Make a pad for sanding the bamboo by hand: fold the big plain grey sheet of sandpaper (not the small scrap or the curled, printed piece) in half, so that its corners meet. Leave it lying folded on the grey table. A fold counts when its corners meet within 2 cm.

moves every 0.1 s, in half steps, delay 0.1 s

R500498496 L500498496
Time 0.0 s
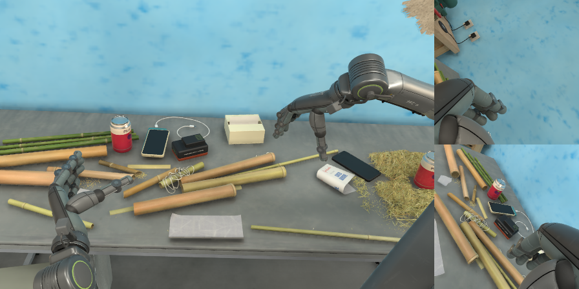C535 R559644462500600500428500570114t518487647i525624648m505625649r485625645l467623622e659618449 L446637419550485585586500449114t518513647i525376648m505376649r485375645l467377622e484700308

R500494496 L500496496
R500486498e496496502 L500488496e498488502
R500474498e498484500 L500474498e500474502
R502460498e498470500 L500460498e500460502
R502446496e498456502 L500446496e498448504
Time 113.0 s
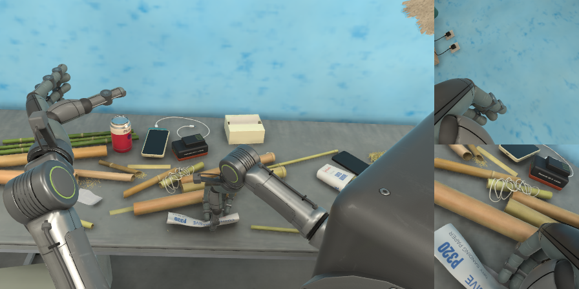C535 R506705452493596475479523595030t518531648i525579649m505578648r485580644l467584630e583658387 L446587419550485585586500449114t518513647i525376648m505376649r485375645l467377622e484650308

R507508486496500498500t500496500i500507501m500510502r500507500l500504500
R507508486490500498500t500499500i500505501m500507502r500504501l500501500
R505506488486500497500t500496500i500508500m500510502r500507500l500503500
R504506492482500495500t500499500i500505500m499507502r500503500l500501500
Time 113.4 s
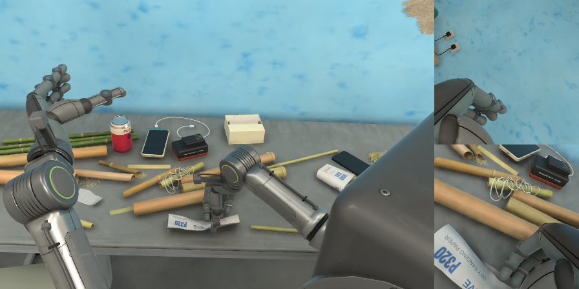C535 R507704451493596473479526594038t518528648i525585649m505584648r485586645l467586630e583658387 L446587419550485585586500449114t518513647i525376648m505376649r485375645l467377622e484650308

R504508492482500495500t500496500i500507500m499510502r500506500l500504500
R504508494484500495500t500494500i500510500m499513502r500508500l500506500
R504508494488500497500m500513502r500508500
Ri500509500m500513502r500507500
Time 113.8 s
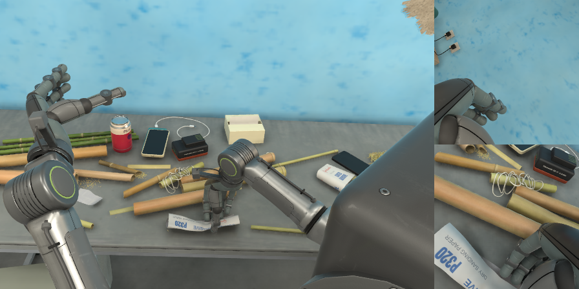C535 R507703450495594466480533592050t518522648i525591649m505590648r485593644l467593630e582656391 L446587419550485585586500450114t518513647i525376648m505376649r485375645l467377622e484650308

hold
hold
Ri501505501m499510503r500503501
Rr500502501
Ri501503501m500506503
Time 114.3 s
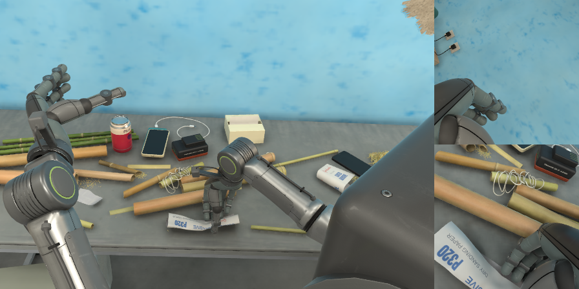C535 R507703450495594465480533592052t518521648i525592649m505591648r485593644l467593630e582656392 L446587419550485585586500449114t518513647i525376648m505376649r485375645l467377622e484650308

Rt500503499i500501500m500503501r500497501l500498500
R504514496498500500500t500507499i500498500m500501501r500494500l500497500
R504514496500500500500t500508499i500498500m500500501l500497500
R504514496502500502500t500505500r500496500l500497500
R506514496506500502500t500504500i500498500m500501501r500497500l500497500
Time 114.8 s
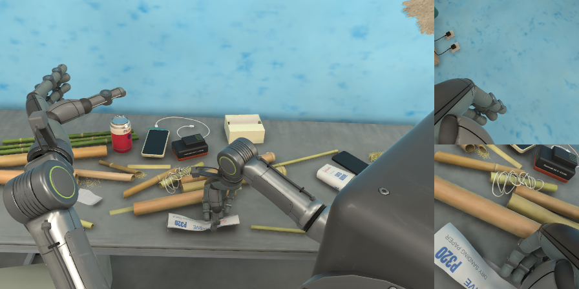C535 R506704451495594467480532593041t518528647i525588649m505587648r485588644l467590630e582656391 L446587419550485585586500449114t518513647i525376648m505376649r485375645l467377622e484650308

R506514496508500502500m500501501r500496500l500497500
R504514496508500502500t500503500i500498500m500501501l500497500
R504514496508500502500r500497500
R504514496510500502500t500504499i500499500m499501501r500498500l500498500
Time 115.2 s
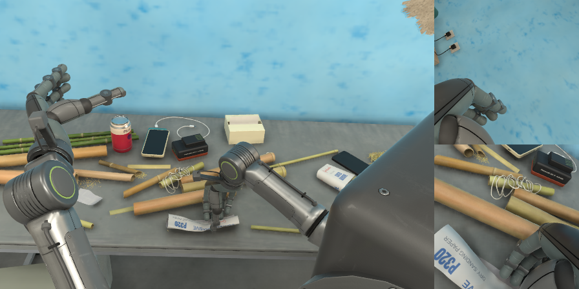C535 R506704452493596472480526594035t518531647i525585648m505584647r485584644l467586630e583657388 L446587419550485585586500450114t518513647i525376648m505376649r485375645l467377622e484650308

R504514496512500503500i500499500r500498500l500498500
R504514496512500503500t500504499i500499500m500502501l500498500
R504514496510500502500t500503500m500502502r500499501
R504512496508500500500r500499501
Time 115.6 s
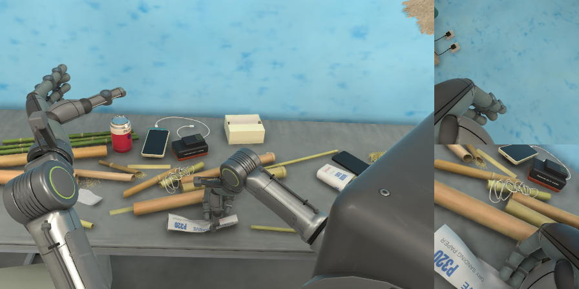C535 R506705452492598480479518596030t518533647i525582648m505581647r485581644l467584630e583659384 L446587419550485585586500449114t518513647i525376648m505376649r485375645l467377622e484650308

R504512498506500500500t500503500i500500501l500499500
Ri500499501m500503502r500499501l500498500
Rt500503500m500503502
Rt500504499i500499500m500502501r500499500l500498500
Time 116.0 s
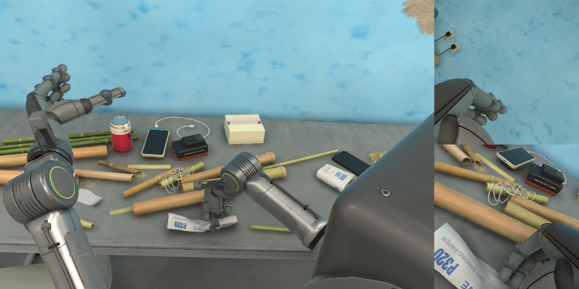C535 R506705452492598483479515597027t518535647i525581649m505579647r485579645l467582630e583659382 L446587419550485585586500449114t518513647i525376648m505376649r485375645l467377622e484650308

Rt500503500r500499500l500498500
Rt500501500m499502502
Ri500501501m499503502r500499500
Rt499500500l500499500
Rr500499500
Rr500499500l500499500
hold
R506512494498500500500t500499500
R506512494500500500500i500501500m500502501r500502500l500501500
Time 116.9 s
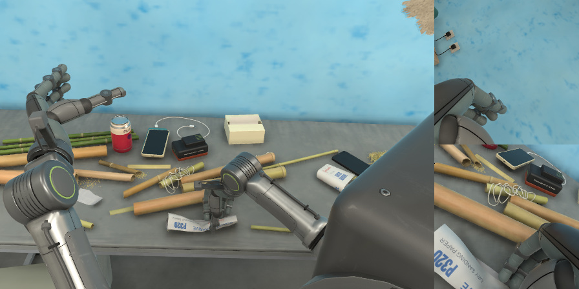C535 R506705452491598483479515597028t518533648i525580649m505579647r485577644l467580630e584659382 L446587419550485585586500449114t518513647i525376648m505376649r485375645l467377622e484650308

R506514494506500500500t500498500m500501501r500503500l501503500
R504514494510500502500m500503502r500502500l501502500
R504514494518500503500i500502501m500504502
R506514494522500505500t500504500i500501501m500503502r500499501l500497500
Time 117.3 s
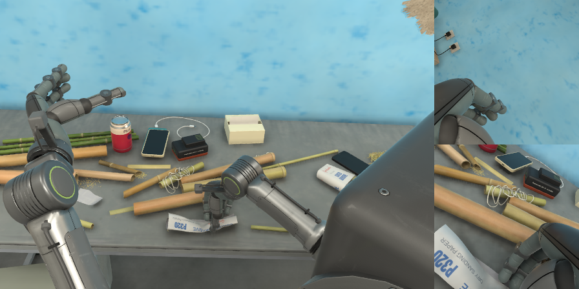C535 R506706452490599489479509597029t518531648i525579648m505578647r485578644l468582630e584660378 L446587419550485585586500449114t518513647i525376648m505376649r485375645l467377622e484650308

R506514494528500505500t501507499i500499500
R504512494530500505500
R504510494530500505500t500506499m500502502r500499500
R504510498528500507500t500504499l500499500
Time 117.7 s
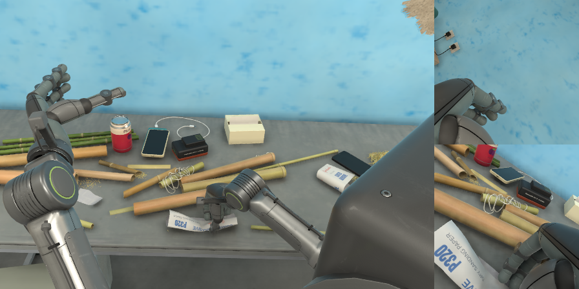C535 R506706452487599505479492597026t518535647i525578648m505580649r485577645l467579630e585662369 L446587418550485585586500449114t518513647i525376648m505376649r485375645l467377622e484650308

R504510502524500505500t500502500i500501500m499500500r500499500l499500500
R504508504522500505500t500499501r500502500l500502500
R502508504516500503500t499492501i500505501m500504500r500507500l500507500
R502508504512500503500t499494501i500502501m500501500r500504500l500504500
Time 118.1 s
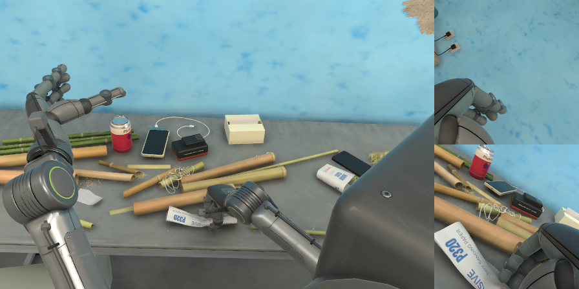C535 R506705453484598515479482596027t519536647i525580649m504581649r485579645l467581630e586662364 L446587419550485585586500449114t518513647i525376648m505376649r485375645l467377622e484650308

Rt499490501i500504500m500503500r500506500l500506500
R504510504t499490501i500503500m500502500
Rt500490501
Rt500490501
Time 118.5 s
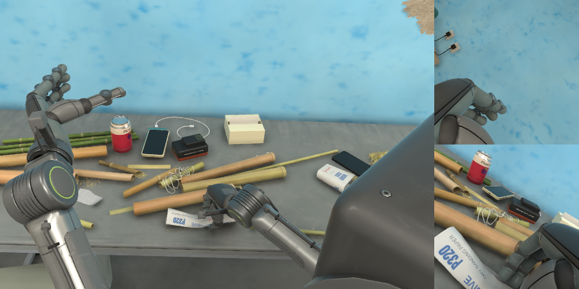C535 R506705454483597517479479596036t518530647i525584649m505584649r485585645l467587630e586662363 L446587419550485585586500449114t518513647i525376648m505376649r485375645l467377622e484650308

Rt500490502
hold
Rt499490502
Rt499489502
Rr500501500l500501500
Rt499488502
R506508496498500498500t499487502i500501500m500501500l500501500
R506500496494500498500
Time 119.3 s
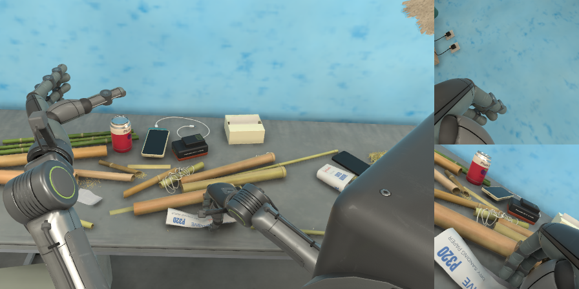C535 R506705455484597517479479596037t518529648i525585649m505584649r485586645l467588630e586662364 L446587419550485585586500449114t518513647i525376648m505376649r485375645l467377622e484650308

R506490496488500497500t499486502
R504478496482500495500t499486501m500501500r500501500l500501500
R502464496476500495500
R500454498468502495500t500501500i500501500m500501500l500501500
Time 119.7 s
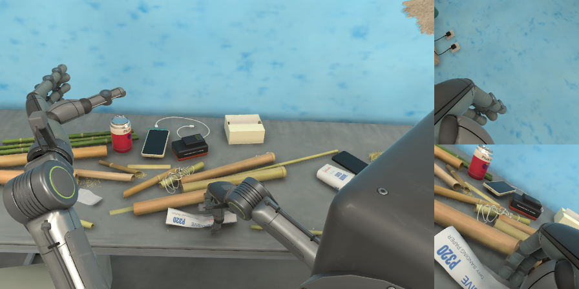C535 R506701454486599507479490597053t517515649i525586649m505586649r485586645l467589630e585662367 L446587419550485585586500450114t518513647i525376648m505376649r485375645l467377622e484650308

R502452498462502492500t501508499
R502454500462502492500t501510499
R502460498464500492500
R502468498468500493500
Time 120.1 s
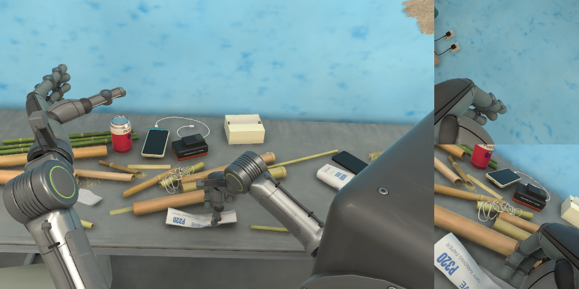C535 R507695453489599488481510598044t518524648i525586649m505586649r485587645l467589630e584660379 L446587419550485585586500450114t518513647i525376648m505376649r485375645l467377622e484650308

R502474500476500493500
R500482500484500495500
hold
R500494498
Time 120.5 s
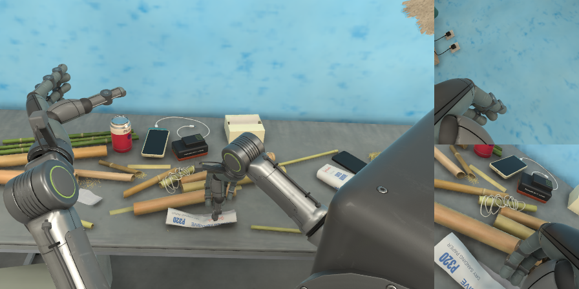C535 R507693453492597479481519596044t518525648i525586649m505586649r485587645l467589630e582658387 L446587419550485585586500450114t518513647i525376648m505376649r485375645l467377622e484650308

hold
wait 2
R500502498504500502500t500501500i500499500
R498504500510500502500t500502500i500498500m500498500r500498500l500499500
R496512502518500505500t500503500m500499500l500498500
